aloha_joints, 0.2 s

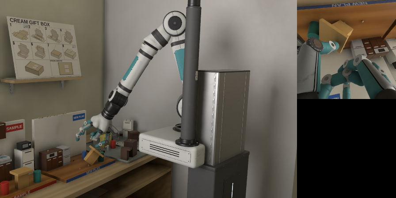R joints -35 7 143 68 -6 -77, 446 246 131, 49 24 -84, 60 61 52, 93, tips 0 -39 147, -14 4 121, 38 53 147, -35 48 147, 20 7 92. Torso joints 636. Base. Camera -687 1110 534, 66 -74 -14, -74 -67 3
[-0.616, 0.115, 2.489, 1.184, -0.099, -1.337, 0.59, 0.000, -0.039, 0.147, -0.014, 0.004, 0.121, 0.038, 0.053, 0.147, -0.035, 0.048, 0.147, 0.020, 0.007, 0.092, 0.636, 0.000, 0.000, 0.000]

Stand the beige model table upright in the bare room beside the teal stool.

[-0.549, 0.101, 2.480, 1.216, 0.021, -1.184, 0.58, 0.000, -0.040, 0.147, -0.016, 0.005, 0.118, 0.038, 0.053, 0.147, -0.034, 0.048, 0.146, 0.020, 0.007, 0.094, 0.636, 0.000, 0.000, 0.000]
